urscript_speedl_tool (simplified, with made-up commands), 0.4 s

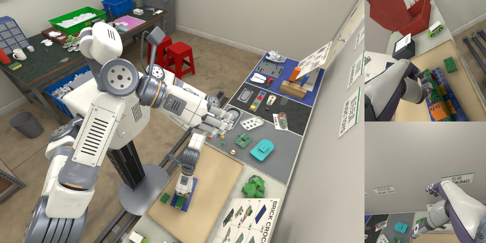R 71 328 321, 61 62 50, 66 -4 -75, 96, tips 15 -12 123, 21 106 124, 4 106 125, -13 107 122, -28 104 102. L -8 970 343, 2 100 3, 34 -3 94, 3, tips 15 -33 124, 16 -58 125, 6 -45 63, -10 -42 56, -22 -41 51. Base. Camera 1052, 0 77 64, 100 0 0

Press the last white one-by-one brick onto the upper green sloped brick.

right: speedl(in_tool([0.000, 0.000, 0.000, 0.00, 0.00, 0.00]), a=5)
right: rq_move(0)
right: set_thumb([0.000, 0.000, 0.000])
right: set_index([0.000, 0.000, 0.000])
right: set_middle([0.000, 0.000, 0.000])
right: set_ring([0.000, 0.000, 0.000])
right: set_little([0.000, 0.000, 0.000])
left: speedl(in_tool([0.001, 0.005, 0.024, -0.03, 0.01, 0.00]), a=5)
left: rq_move(255)
left: set_thumb([0.002, 0.000, 0.000])
left: set_index([0.000, 0.000, 0.000])
left: set_middle([0.000, 0.000, 0.000])
left: set_ring([-0.001, -0.003, 0.000])
left: set_little([0.000, 0.000, 0.000])
set_base([0.000, 0.000, 0.000])
